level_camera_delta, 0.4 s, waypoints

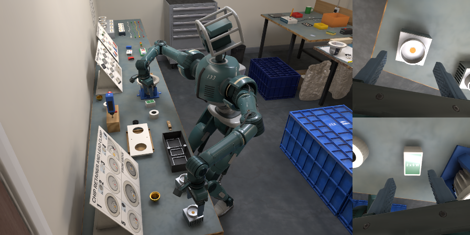R -181 864 1523, 13 99 10, -62 1 79, 56. L 71 880 668, 0 100 0, -40 0 92, 80. Base. Camera 971, 0 57 82, 100 0 0

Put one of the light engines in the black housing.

R503519506501529499500 L500500500
